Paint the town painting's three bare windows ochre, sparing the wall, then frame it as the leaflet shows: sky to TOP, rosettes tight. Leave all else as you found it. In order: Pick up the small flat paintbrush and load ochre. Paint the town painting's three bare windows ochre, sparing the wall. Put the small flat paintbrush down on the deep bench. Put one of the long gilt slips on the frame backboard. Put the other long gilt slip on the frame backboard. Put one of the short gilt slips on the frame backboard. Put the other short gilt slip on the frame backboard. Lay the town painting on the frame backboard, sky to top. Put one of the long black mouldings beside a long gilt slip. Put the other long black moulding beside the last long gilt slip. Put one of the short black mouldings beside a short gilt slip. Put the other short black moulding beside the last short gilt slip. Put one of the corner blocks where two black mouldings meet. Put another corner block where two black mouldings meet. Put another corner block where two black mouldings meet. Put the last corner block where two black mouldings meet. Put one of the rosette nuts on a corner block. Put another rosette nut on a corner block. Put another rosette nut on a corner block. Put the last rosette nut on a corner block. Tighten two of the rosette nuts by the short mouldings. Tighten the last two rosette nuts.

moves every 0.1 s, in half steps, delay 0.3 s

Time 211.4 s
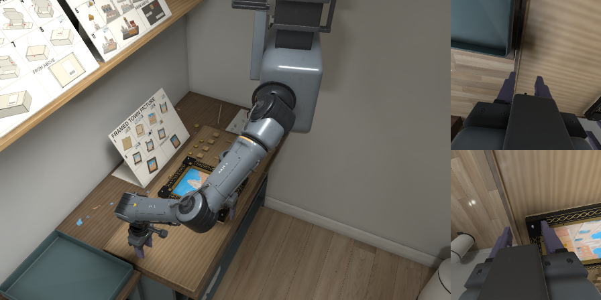C543 R500832506500600500412500548051e543762583 L426826453500600500544500590042e479721416

R477500605502516500500
R479500605502516500500
R479500605500514500500
R479500605500514500500
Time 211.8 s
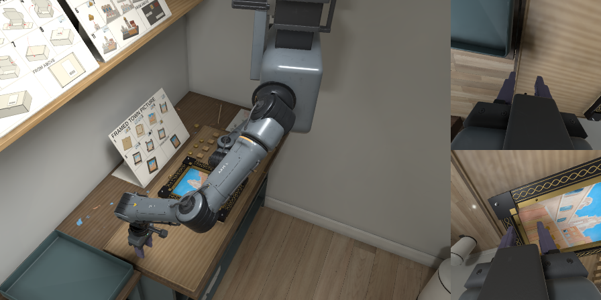C543 R495832527500600499418500557047e551762593 L426826453500600500544500590042e479721416

R479500605502514500500
R477500607502514500500
R477498605500516500500
R479498605500516500500
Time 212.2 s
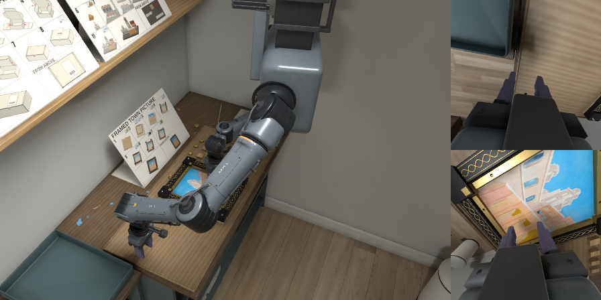C543 R490831553500600500426500567047e564760599 L426826453500600500544500590042e479721416

R479500603502514500500
R477500605502514500500
R475498605502516500500
R477498605500516500500
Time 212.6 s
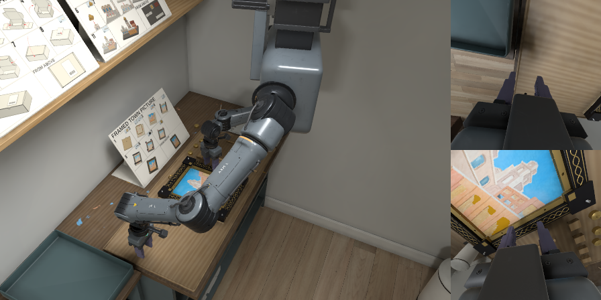C543 R485831574500600499433501574047e568760596 L426826453500600500544500590042e479721416

R477500605500514500500
R477500605502514500500
R477498607502514500500
R479498607502514500500
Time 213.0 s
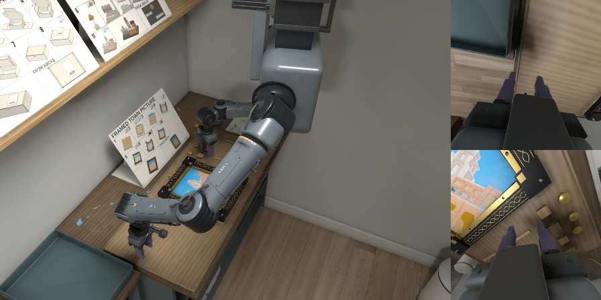C543 R480831597500600499442501581047e566761590 L426826453500600500544500590042e479721416

R479500605502516500500
R480506599500516500500
R485528565
R493546528
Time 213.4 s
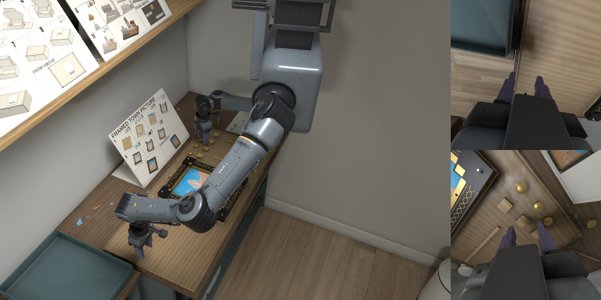C543 R475831621500600500451500587047e556762591 L426826453500600500544500590042e479721416

R502534506502502500500
hold
R500500498
hold
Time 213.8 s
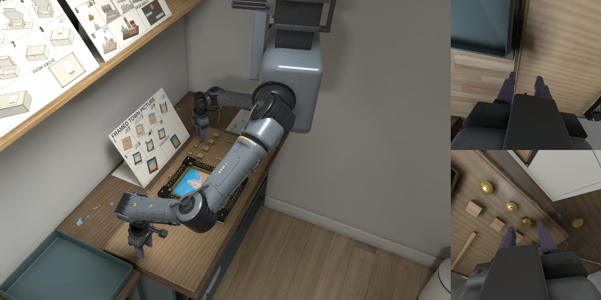C543 R472838633500600499456501590047e549761600 L426826453500600500544500590042e479721416

R500504498
R500520500
R500536500
R500536500
